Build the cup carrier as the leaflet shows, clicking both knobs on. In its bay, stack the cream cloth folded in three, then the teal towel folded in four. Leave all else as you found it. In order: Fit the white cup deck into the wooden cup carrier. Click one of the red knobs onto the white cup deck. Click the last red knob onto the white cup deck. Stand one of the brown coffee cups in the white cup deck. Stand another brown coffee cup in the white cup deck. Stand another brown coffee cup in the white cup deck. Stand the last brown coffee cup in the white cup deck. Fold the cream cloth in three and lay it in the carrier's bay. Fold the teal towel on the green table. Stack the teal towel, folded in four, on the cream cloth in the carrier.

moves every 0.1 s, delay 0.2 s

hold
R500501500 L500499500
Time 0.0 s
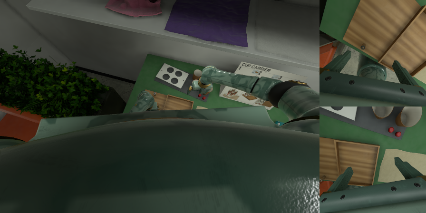C571 R564673334500600499600500507110e604580288 L482683304500600500600500506110e447610243 E496571

R500504500e500505500 Le501505498
R500507499e500508500 Le501509497
R500507499e501508500 L500501499
R500503500 L500500500
hold
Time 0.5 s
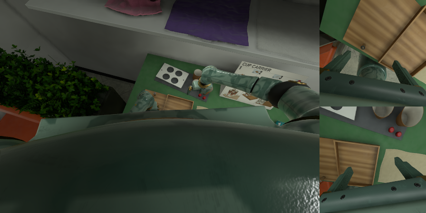C571 R564673334500600499600500507110e604580288 L482682304500600501600500506110e447610242 E496571

hold
hold
E502499
E519488
E548468
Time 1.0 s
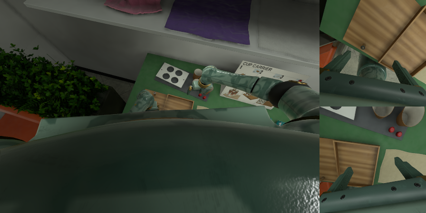C571 R564673334500600499600500507110e604580288 L482681304500600500600500506110e447610242 E496571

E583445
E608428
E617422
E605430
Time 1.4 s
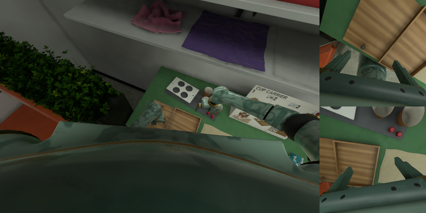C563 R583675316500600499599500486110e612581262 L496683304500600500599500485110e449612250 E508563

E575450
hold
hold
hold
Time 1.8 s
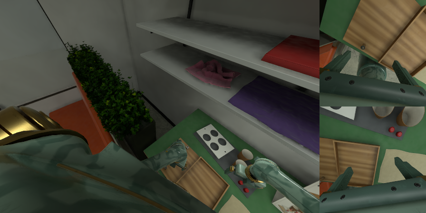C547 R608680271500600499585500447110e613586211 L524687295500600500584500446110e459617265 E532547

hold
hold
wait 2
Le498501504
Le495501512
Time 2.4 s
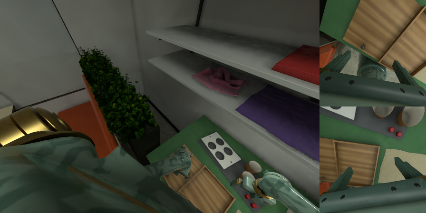C546 R610680267500600499583500444110e613587206 L526688294500600500582500443110e461617266 E534546

Le494500516
hold
hold
hold
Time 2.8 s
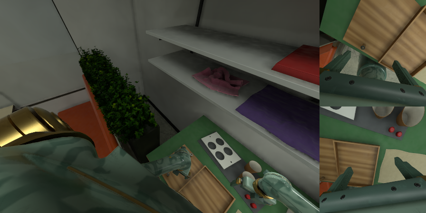C546 R610680267500600499583500444110e613587206 L526688294500600500582500443110e459617270 E534546

hold
B500499499
B499495498
R500500500 B499491496
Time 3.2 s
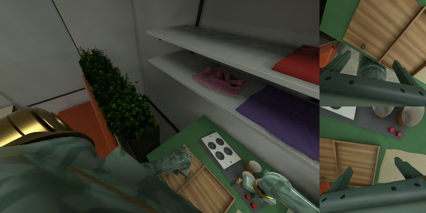C546 R610680267500600499583500444110e613587206 L526688294500600500582500443110e459617271 E534546

B498486494
B498482491
B497477489
B497473488
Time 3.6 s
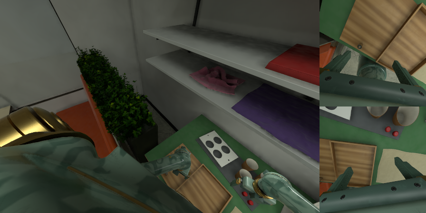C546 R610680267500600499583500444110e612587207 L526688294501600500582500443110e458617271 E534546

B496469486
B495466484
B495463483
B495461482
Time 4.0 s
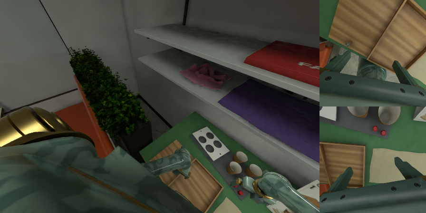C546 R610680267500600499583500444110e612587208 L526688294501600500582500443110e457617271 E534546

B494458480
B494456479
B494454479
B493453478
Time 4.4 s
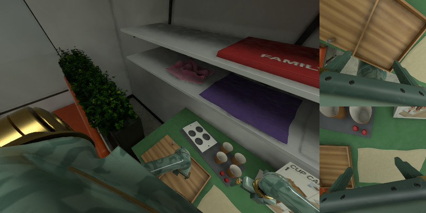C546 R610680267500600499583500444110e611587208 L526688294500600500582500443110e457617272 E534546

B493452478
B493452478
B493452478
B493452478
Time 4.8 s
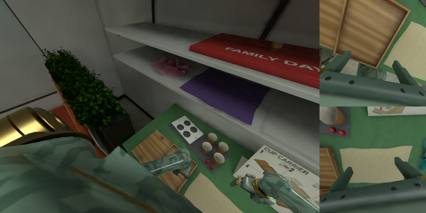C546 R610680267500600499583500444110e611587209 L526688294500600500582500443110e456617272 E534546

B494453478
B494455479
B494457480
B494459481
